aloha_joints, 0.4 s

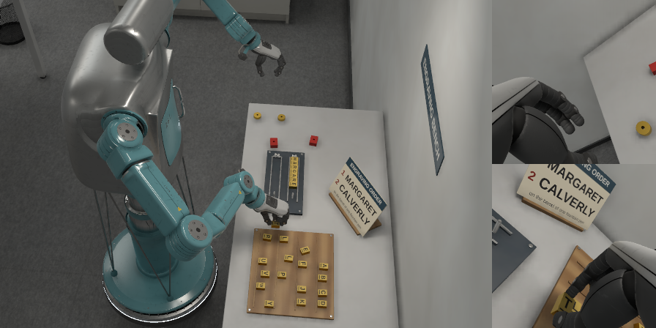R joints 64 45 -95 113 18 -69 88, 463 -179 860, 3 0 -100, 100 -4 3, 11, tips 15 28 124, 16 64 125, 6 44 67. L joints 85 86 -100 132 39 -62 76, 408 370 979, 0 -1 -100, -97 -24 0, 35, tips 15 -22 124, 24 -72 125, 6 -72 125. Torso joints 362. Base. Camera 458 -1265 2446, -5 64 -77, 100 8 0
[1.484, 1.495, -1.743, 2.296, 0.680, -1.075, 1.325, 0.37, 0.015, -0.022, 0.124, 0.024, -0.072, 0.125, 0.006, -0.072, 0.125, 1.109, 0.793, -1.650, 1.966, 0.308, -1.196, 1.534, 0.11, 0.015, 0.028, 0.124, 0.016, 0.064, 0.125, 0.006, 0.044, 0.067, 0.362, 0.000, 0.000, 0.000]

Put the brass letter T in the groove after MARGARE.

[1.484, 1.495, -1.744, 2.296, 0.680, -1.074, 1.325, 0.37, 0.015, -0.022, 0.124, 0.023, -0.072, 0.125, 0.006, -0.073, 0.125, 1.140, 0.488, -1.623, 1.764, 0.365, -1.294, 1.523, 0.00, 0.016, 0.040, 0.121, 0.017, 0.051, 0.121, 0.006, 0.044, 0.064, 0.362, 0.000, 0.000, 0.000]
